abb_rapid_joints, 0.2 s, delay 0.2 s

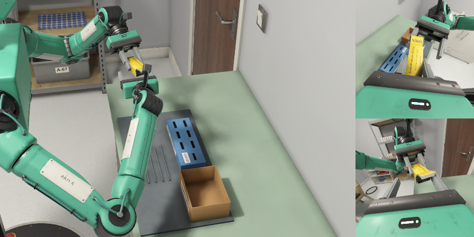R joints 55 31 -57 114 -68 36 -42, 490 84 317, -8 99 -8, 100 8 1, 85. L joints 38 44 -18 129 -92 75 -11, 498 139 316, 29 -81 -52, -94 -33 0, 37. Torso joints 678. Base. Camera 352 -1312 1214, 16 77 -61, 98 -19 2
T_ROB_R: MoveAbsJ [54.8,30.9,-57.3,113.8,-68.4,36.3,-42.3], vmax, fine, tool0;
T_ROB_R: g_MoveTo 84.9;
T_ROB_L: MoveAbsJ [37.5,43.8,-17.9,128.9,-91.9,75.1,-11.2], vmax, fine, tool0;
T_ROB_L: g_MoveTo 37.1;
Set_torso [678.2];
Set_base [0.0,0.0,0.0];

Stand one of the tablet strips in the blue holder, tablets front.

T_ROB_R: MoveAbsJ [55.0,30.8,-56.1,111.6,-64.2,39.8,-42.2], vmax, fine, tool0;
T_ROB_L: g_MoveTo 31.2;
Set_base [0.1,0.1,0.0];
